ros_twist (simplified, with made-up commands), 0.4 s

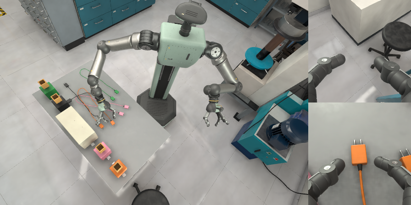R 511 -441 33, 62 48 -63, 64 -77 5, 40, tips 0 -30 145, 23 103 129, 0 28 146, -23 103 129. L 556 265 257, 81 12 -57, 15 -99 1, 39, tips 0 29 145, 23 -98 133, 0 -27 146, -23 -102 129. Base. Camera 951 -244 1220, -46 10 -88, -6 99 14

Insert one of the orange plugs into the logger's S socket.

right_twist: {linear: {x: 0.025, y: 0.020, z: -0.030}, angular: {x: 0.00, y: 0.00, z: 0.07}}
right_gripper: {position: 0.030}
right_thumb: {thumb_x: 0.000, thumb_y: 0.009, thumb_z: -0.001}
right_index: {index_x: 0.000, index_y: -0.003, index_z: 0.002}
right_middle: {middle_x: 0.000, middle_y: -0.009, middle_z: -0.003}
right_ring: {ring_x: 0.000, ring_y: -0.003, ring_z: 0.002}
left_twist: {linear: {x: 0.000, y: 0.000, z: 0.000}, angular: {x: 0.00, y: 0.00, z: 0.00}}
left_gripper: {position: 0.039}
left_thumb: {thumb_x: 0.000, thumb_y: 0.000, thumb_z: 0.000}
left_index: {index_x: 0.000, index_y: 0.000, index_z: 0.000}
left_middle: {middle_x: 0.000, middle_y: 0.000, middle_z: 0.000}
left_ring: {ring_x: 0.000, ring_y: 0.000, ring_z: 0.000}
cmd_vel: {linear: {x: 0.000, y: 0.000}, angular: {z: 0.000}}
